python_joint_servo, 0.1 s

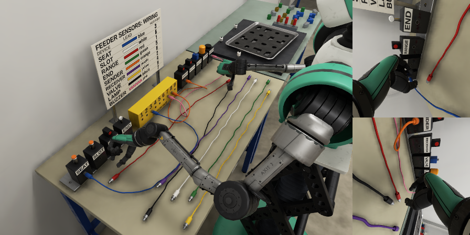R joints 8 39 -28 106 -15 -78 21, 465 -360 57, 1 -69 -72, 100 1 0, 13, tips 15 27 124, 15 67 125, 7 43 74, -10 40 66, -22 40 60. L joints 19 41 -24 92 1 -58 1, 558 406 82, 17 66 -74, -97 25 0, 12, tips 15 -27 124, 16 -66 125, 6 -43 74, -10 -40 66, -22 -39 59. Torso joints 385. Base. Camera 55 764 840, 40 -61 -69, -84 -55 -1
right.servo_j([0.147, 0.688, -0.497, 1.850, -0.267, -1.360, 0.364])
right.gripper.move(0.013)
right.move_thumb(0.015, 0.027, 0.124)
right.move_index(0.015, 0.067, 0.125)
right.move_middle(0.007, 0.043, 0.074)
right.move_ring(-0.010, 0.040, 0.066)
right.move_little(-0.022, 0.040, 0.060)
left.servo_j([0.324, 0.714, -0.413, 1.607, 0.011, -1.020, 0.020])
left.gripper.move(0.012)
left.move_thumb(0.015, -0.027, 0.124)
left.move_index(0.016, -0.066, 0.125)
left.move_middle(0.006, -0.043, 0.074)
left.move_ring(-0.010, -0.040, 0.066)
left.move_little(-0.022, -0.039, 0.059)
torso.move(0.385)
base.move(0.000, 0.000, 0.000)

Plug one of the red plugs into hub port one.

right.servo_j([0.181, 0.608, -0.499, 1.761, -0.353, -1.460, 0.440])
right.move_thumb(0.016, 0.026, 0.124)
right.move_ring(-0.010, 0.040, 0.065)
left.servo_j([0.342, 0.639, -0.421, 1.489, -0.132, -1.033, 0.120])
left.gripper.move(0.013)
left.move_index(0.015, -0.066, 0.125)
left.move_middle(0.006, -0.043, 0.073)
left.move_ring(-0.010, -0.040, 0.065)
left.move_little(-0.021, -0.039, 0.059)
